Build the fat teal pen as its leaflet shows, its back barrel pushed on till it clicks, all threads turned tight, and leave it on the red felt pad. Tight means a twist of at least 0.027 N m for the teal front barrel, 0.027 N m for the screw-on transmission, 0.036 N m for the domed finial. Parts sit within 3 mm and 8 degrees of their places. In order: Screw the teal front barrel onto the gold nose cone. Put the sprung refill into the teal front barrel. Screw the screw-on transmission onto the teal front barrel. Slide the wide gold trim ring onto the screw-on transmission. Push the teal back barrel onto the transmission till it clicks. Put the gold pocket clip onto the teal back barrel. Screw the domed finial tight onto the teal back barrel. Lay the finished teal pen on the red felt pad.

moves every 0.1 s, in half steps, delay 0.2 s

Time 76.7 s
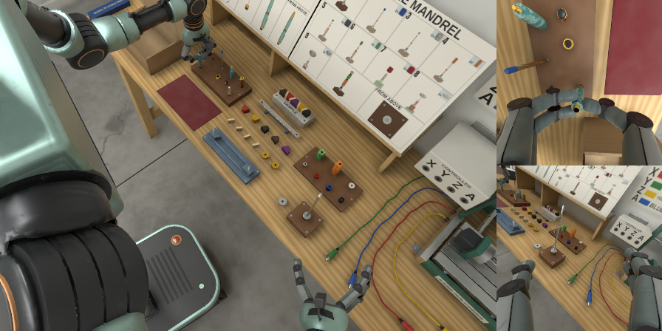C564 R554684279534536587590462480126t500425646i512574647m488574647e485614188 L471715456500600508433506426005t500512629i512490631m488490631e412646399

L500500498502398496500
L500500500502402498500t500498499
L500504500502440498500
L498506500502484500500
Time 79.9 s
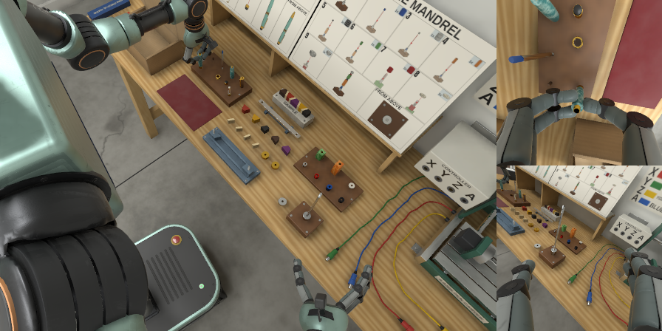C564 R554684279534536587590462480126t500425646i512574647m488574647e485614188 L471716456502600507420505440005t500512629i512490630m488490630e412646399

L496504502498564502500
Lm500503499
L496504500500506500500t500497498
Lm500502499
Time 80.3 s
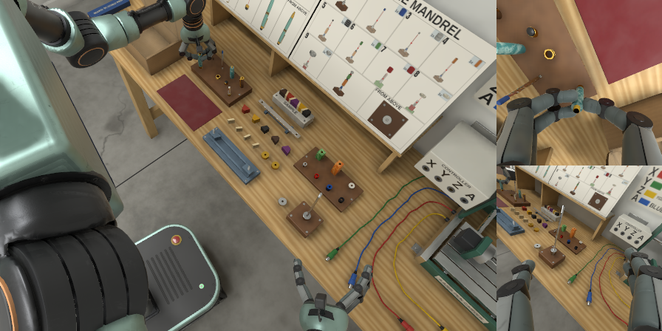C564 R554684279534536587590462480126t500425646i512574647m488574647e485614188 L471716456503600505402504482004t500512630i512490630m488490630e412645400

hold
L496502500
L496498500
L496492500500494500500
L496492498500460500500t500497499
L498494498502422498500t500498499
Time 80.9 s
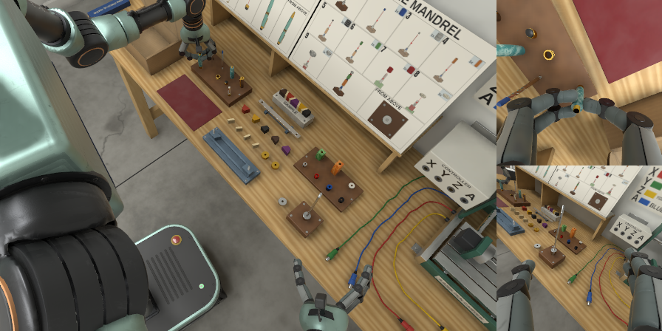C564 R554684279534536587590462480126t500425646i512574647m488574647e485614188 L471716456503600505402504482005t500512629i512490630m488490631e411646400

L500494496502402496500
L500494496504396496500
L500496498504396496500i500502499
L500496498502398496500
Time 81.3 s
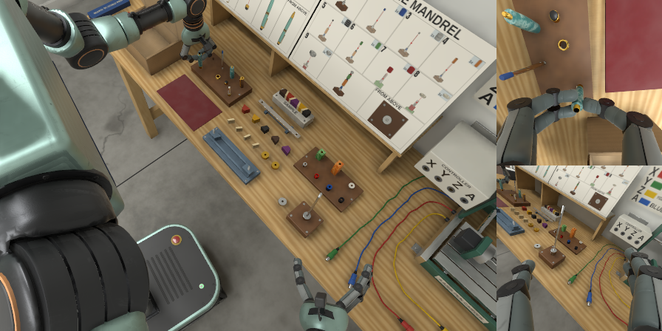C564 R554684279534536587590462480126t500425646i512574647m488574647e485614188 L471715456501600508433506426005t500512630i512490631m488490631e411646399

L500496498502398496500m500502499
L500500498502404498500
L500506500502438498500
L498508500500484500500
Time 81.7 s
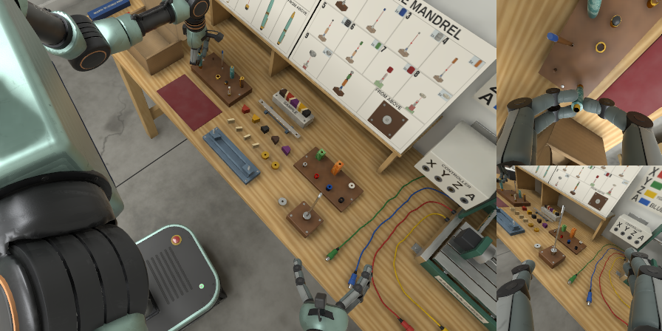C564 R554684279534536587590462480126t500425646i512574647m488574647e485614188 L471715456498600509492509401005t500512630i512490631m488490631e414646398

L496506500498538502500
L494506500498580502500
L494504500498600502500t500497499
L492504499496606504500
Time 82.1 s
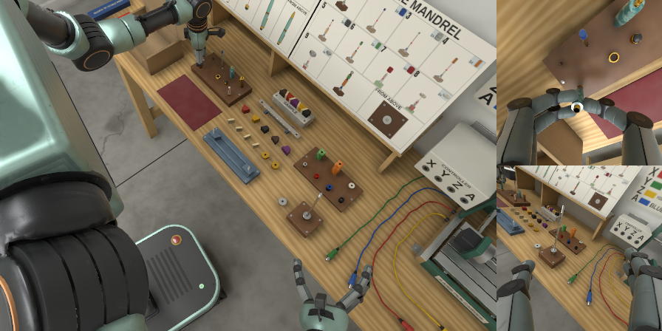C564 R554684279534536587590462480126t500425646i512574647m488574647e485614188 L471716456497600509492509401005t500512629i512490630m488490630e414646398

L494504500496606504500i500503499
L494504502496606504500
L494502502496606504500
L494502502498600504500
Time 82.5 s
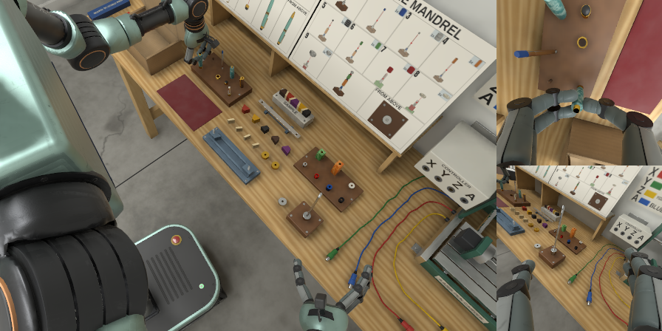C564 R554684279534536587590462480126t500425646i512574647m488574647e485614188 L471716456501600507426506433004t500512629i512490630m488490630e412646399

L494498500498562502500
L496494500498518500500
L496494500500464498500t500498499i500502499
L498494498502422498500
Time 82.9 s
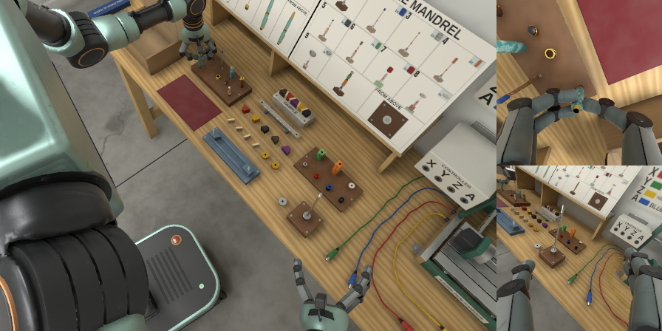C564 R554684279534536587590462480126t500425646i512574647m488574647e485614188 L471716456503600504402504480005t500512630i512490631m488490631e411645400

L498496496504400498500
L500496496504398496500
L500496498504398496500
L500496498502398496500t500499499
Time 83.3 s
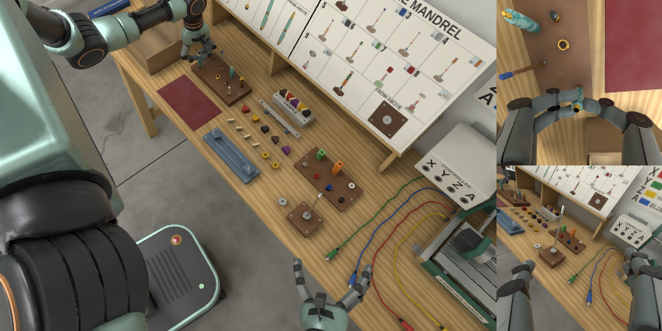C564 R554684279534536587590462480126t500425646i512574647m488574647e485614188 L471715456501600507427506432005t500512630i512490631m488490631e411646399

L502496500502396496500
L502498500502404496500
L500502500502440498500
L498506498502484500500t500498499
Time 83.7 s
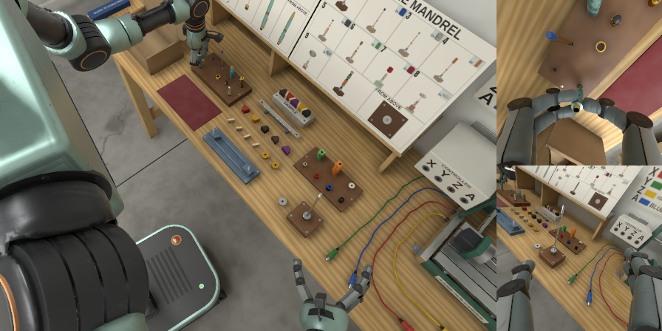C564 R554684279534536587590462480126t500425646i512574647m488574647e485614188 L471715456497600509500509400005t500512630i512490631m488490631e414646398

L496506498500538502500
L494506498498580502500
L494504500496600504500
L494504502496604504500t500497498i500502499
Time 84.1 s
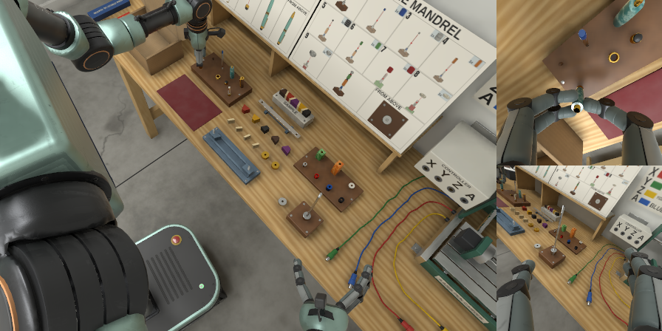C564 R554684279534536587590462480126t500425646i512574647m488574647e485614188 L471716456497600509491509401005t500512630i512490630m488490630e414646398

L494504502496604504500m500502499
L494504502496604504500
L494504502496606504500i500503499m500503499
L494502502498596502500t500496498
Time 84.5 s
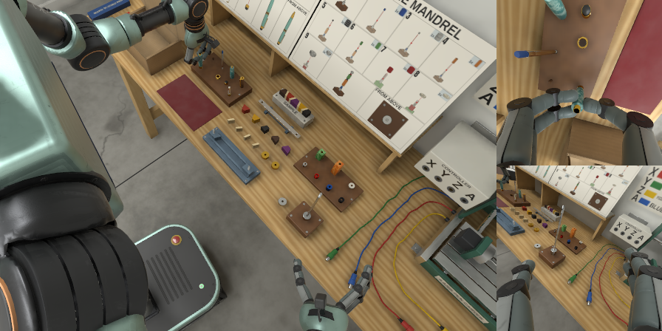C564 R554684279534536587590462480126t500425646i512574647m488574647e485614188 L471716456501600507426506433005t500512629i512490630m488490630e412646399

L494498500498564502500
L494494500498518500500
L496494500500464500500t500497499
L498494498502422498500t500498500i500503499m500502499
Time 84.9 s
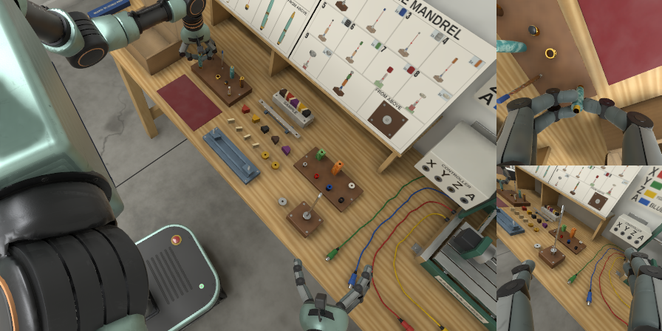C564 R554684279534536587590462480126t500425646i512574647m488574647e485614188 L471716456503600504402504480004t500512629i512490631m488490631e411646400

L500494496504404496500i500502499
L500496496504396496500t500498499
L500496498502398496500
L500498498502396496500
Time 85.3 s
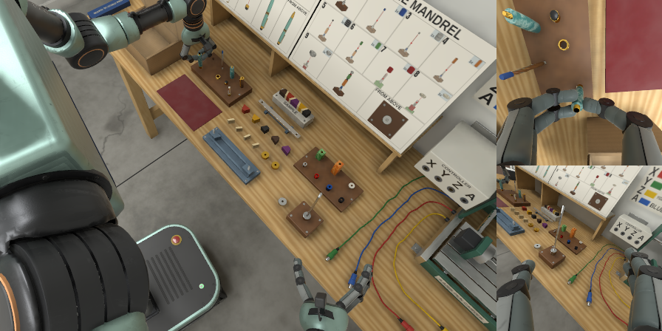C564 R554684279534536587590462480126t500425646i512574647m488574647e485614188 L471715456501600507426506433005t500512630i512490631m488490631e411646399

L500498498502398498500
L500498498502404498500i500501499
L500502500502438498500t500499499
L498508500502484500500
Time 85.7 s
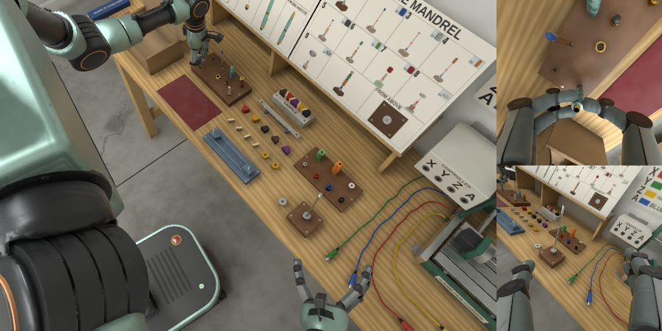C564 R554684279534536587590462480126t500425646i512574647m488574647e485614188 L471715456497600508492508401005t500512630i512490631m488490631e414646398

L496506500500538500500t500498499
L494504500498578502500
L494504500496600504500t500496498i500502499m500502499
L494504500496604504500i500503499m500503499
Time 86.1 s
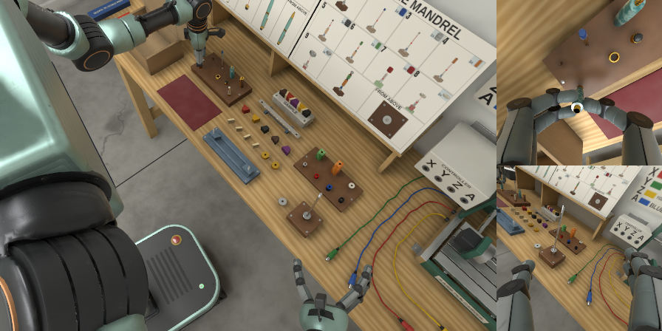C564 R554684279534536587590462480126t500425646i512574647m488574647e485614188 L471716456498600509491509401005t500512630i512490630m488490630e414646398

L494504502496608504500
L494504502496608504500
L494504502496606504500
L494504502498596502500
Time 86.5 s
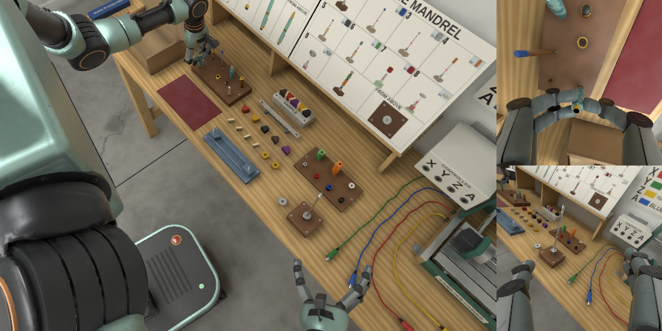C564 R554684279534536587590462480126t500425646i512574647m488574647e485614188 L471716456501600507420505441005t500512629i512490630m488490630e412646399

L494504502498564502500
hold
L496504500500506500500
hold
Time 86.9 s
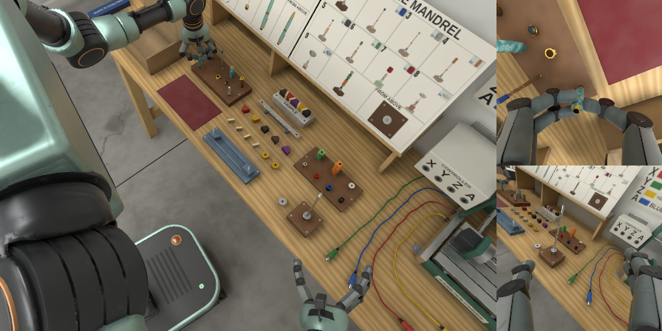C564 R554684279534536587590462480126t500425646i512574647m488574647e485614188 L471716456503600505402504481005t500512629i512490630m488490630e412645400

hold
L496498500
L496492500498494500500
L496492498500460500500t500497499i500502500
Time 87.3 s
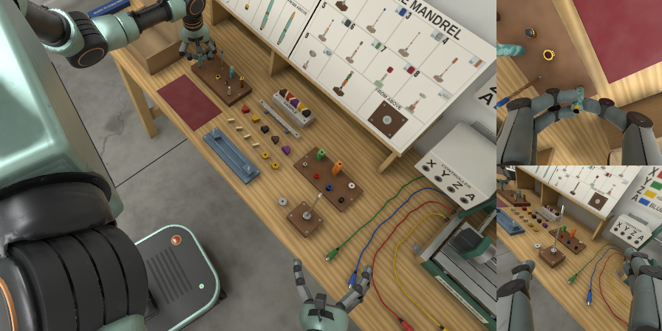C564 R554684279534536587590462480126t500425646i512574647m488574647e485614188 L471716456503600505402504482005t500512629i512490630m488490631e411646400

L498494498502422498500t500498499m500503498
L498496496504402496500
L500496496504398496500
L500496498502396496500
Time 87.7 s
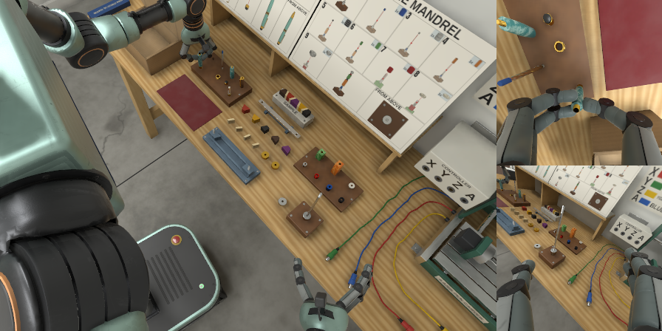C564 R554684279534536587590462480126t500425646i512574647m488574647e485614188 L471715456501600507427506432005t500512630i512490631m488490631e411646399

L500496498502398496500t500499499m500502498
L500496500502396498500i500501499
L500498500502402498500
L500502500502438498500m500502499
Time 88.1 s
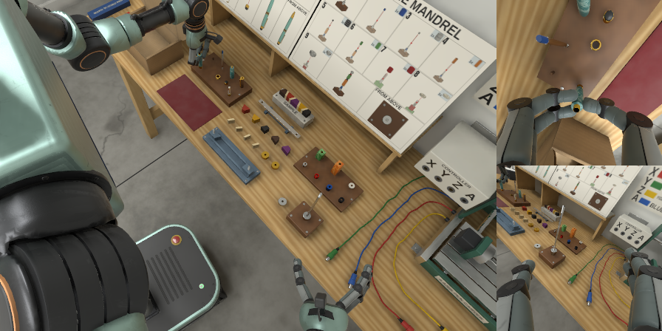C564 R554684279534536587590462480126t500425646i512574647m488574647e485614188 L471715456498600508483508402005t500512630i512490631m488490631e413646398

L498506498502484500500
L496506498500538500500t500497498
L496506498498580502500i500501500
L494504500496602504500i500502499m500502499
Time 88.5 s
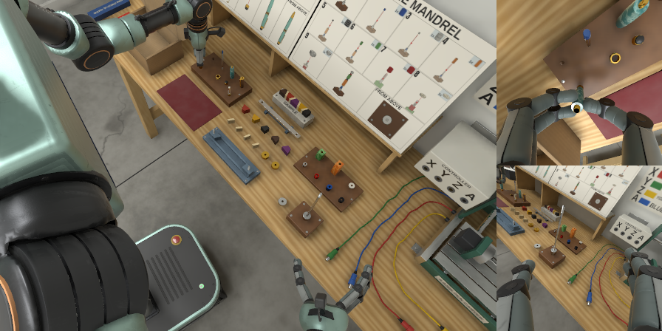C564 R554684279534536587590462480126t500425646i512574647m488574647e485614188 L471716456497600509492509401005t500512629i512490630m488490630e414646398

L494504502496606504500i500503499m500503499
L494504502496606504500t500497498
L494502500496604502500
L494502500496602502500t500496498
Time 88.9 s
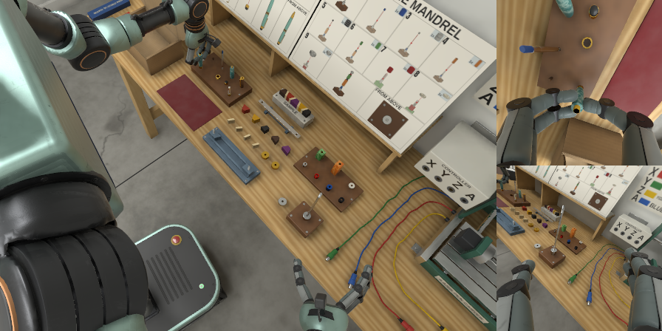C564 R554684279534536587590462480126t500425646i512574647m488574647e485614188 L471716456501600508432506427005t500512629i512490630m488491630e412646399

L494502502498598504500
L494498502498562502500
L496494500500520500500
L496494498500464500500t500498499
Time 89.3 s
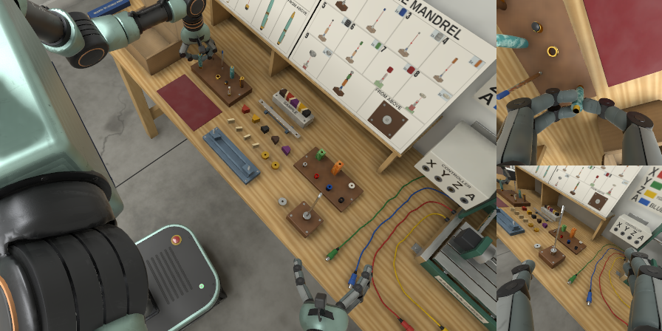C564 R554684279534536587590462480126t500425646i512574647m488574647e485614188 L471716456503600504402504480004t500512629i512490631m488490631e411645400

L498494498502422498500
L500494498502402496500m500503498
L500496496504398496500t500498499
L500496496504398498500i500502499
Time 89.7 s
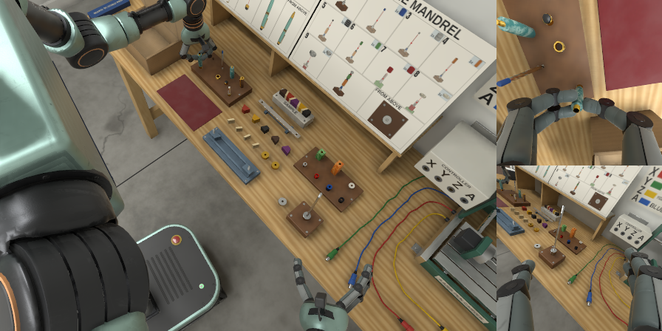C564 R554684279534536587590462480126t500425646i512574647m488574647e485614188 L471716456502600507427506432005t500512629i512490631m488490631e411646399

L500496498502398498500
L500496500502396496500
L500498500504402496500
L500502500502438498500t500498499
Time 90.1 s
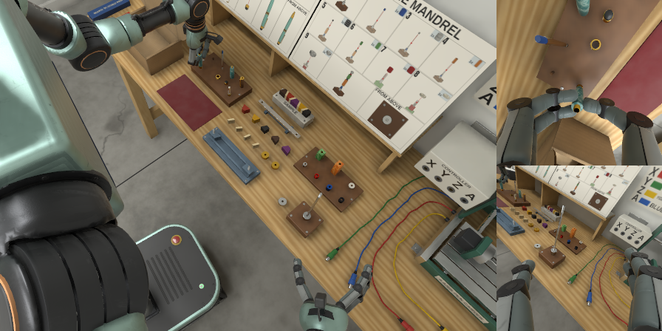C564 R554684279534536587590462480126t500425646i512574647m488574647e485614188 L471715456498600508482508402005t500512630i512490631m488490631e413646398

L498506498500482500500m500502499
L496506498498538500500
L494506498498580502500
L494506500498600504500
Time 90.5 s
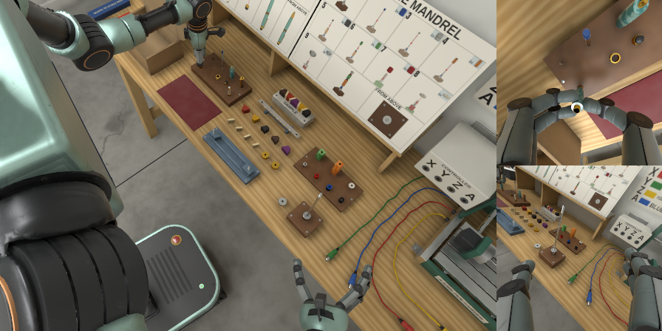C564 R554684279534536587590462480126t500425646i512574647m488574647e485614188 L471716456497600509499509400005t500512630i512490630m488491630e414646398

L494504500496602504500
L494504502496604504500t500497498
L494504502496606502500m500502499
L494504502496604502500
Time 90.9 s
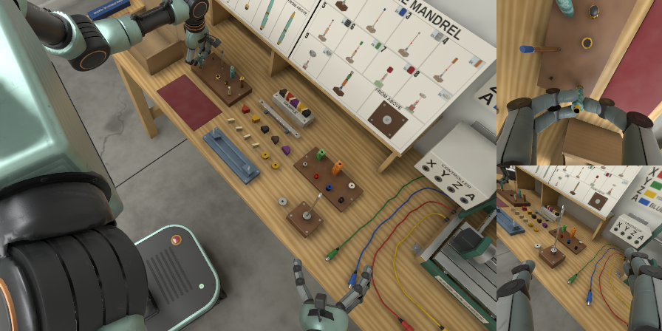C564 R554684279534536587590462480126t500425646i512574647m488574647e485614188 L471716456501600507426506433005t500512629i512490630m488491630e412646399

L494504502498596504500
L494498500498562502500i500503499
L496494500500520502500m500503499
L496494500500464500500m500503499
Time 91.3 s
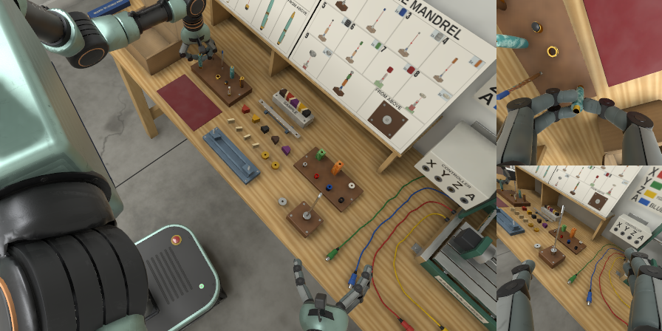C564 R554684279534536587590462480126t500425646i512574647m488574647e485614188 L471716456503600504402504480005t500512629i512490631m488490630e411646400

L498494498502422498500t500498499i500502499m500502499
L498496496504402496500
L500496496504398496500m500503498
L500496498502396496500
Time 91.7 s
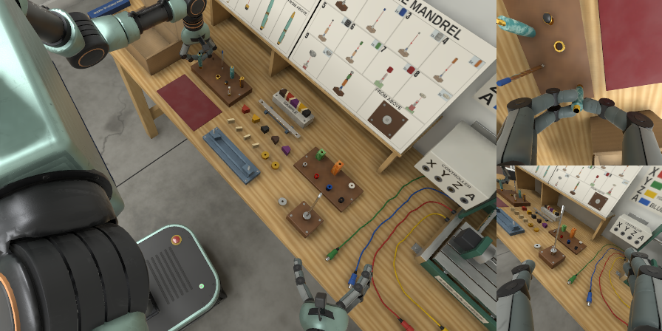C564 R554684279534536587590462480126t500425646i512574647m488574647e485614188 L471716456502600507420505440005t500512629i512490631m488490631e411646399

L500496498502398496500
L500496498502396496500
L500498498502404498500
L500502500502440498500
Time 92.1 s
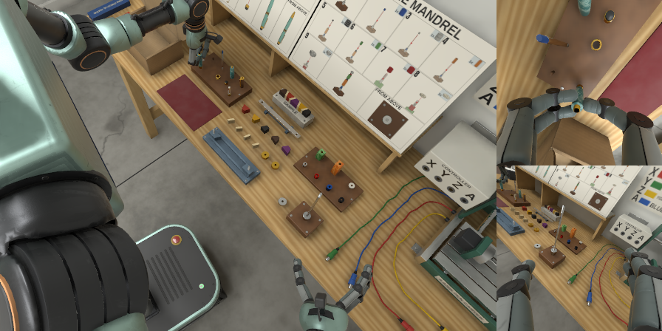C564 R554684279534536587590462480126t500425646i512574647m488574647e485614188 L471716456497600508493508401005t500512629i512490631m488490631e413646398

L498506500502484500500t500498499m500502499
L496506498500538502500
L496506498498580502500
L494506500496600502500t500497499i500503499m500502499
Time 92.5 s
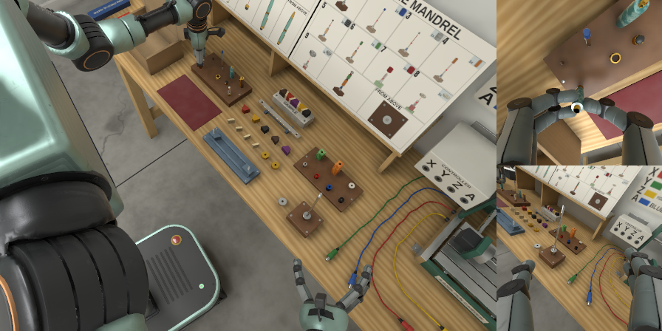C564 R554684279534536587590462480126t500425646i512574647m488574647e485614188 L471716456497600509499509400005t500512629i512490630m488491630e415646398

L494504502496602504500
L494504502496604504500
L494504502496606504500
L494504502496608504500
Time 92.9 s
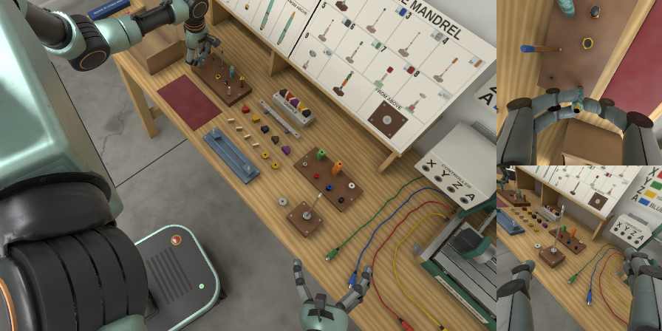C564 R554684279534536587590462480126t500425646i512574647m488574647e485614188 L471716456501600508434506426005t500512629i512490630m488491630e412646399

L494504502498598504500
L494504502498566502500
hold
hold
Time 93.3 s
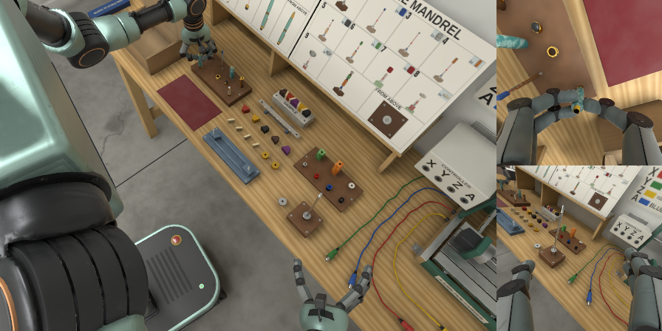C564 R554684279534536587590462480126t500425646i512574647m488574647e485614188 L471716456503600504402504482005t500512629i512490630m488491630e412645400

hold
L496498500
L496494500
L496494500i500502499
L496494500t500498499i500502499m500502499
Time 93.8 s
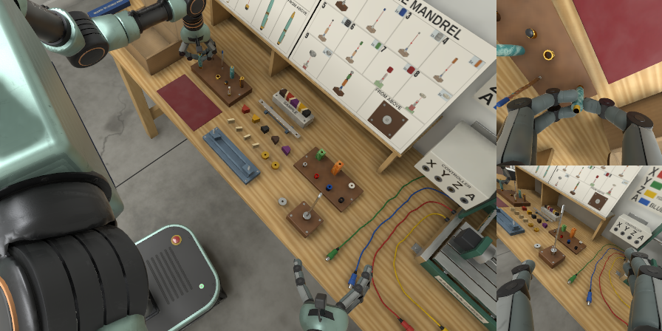C564 R554684279534536587590462480126t500425646i512574647m488574647e485614188 L471716456503600504402504482005t500512630i512490631m488490631e411645400

hold
hold
L498494498
L498492498
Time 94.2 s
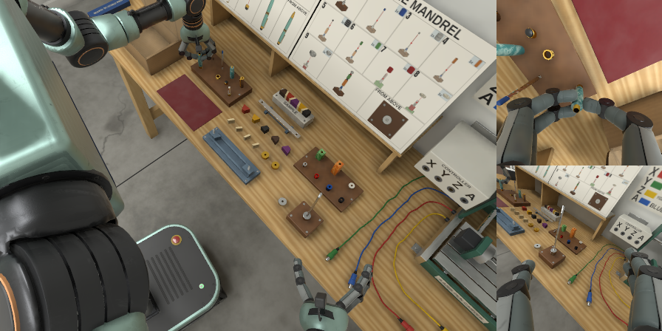C564 R554684279534536587590462480126t500425646i512574647m488574647e485614188 L471716456503600504402503482005t500512630i512490631m488490631e411645400

L498492500
hold
L498500498
L498504500
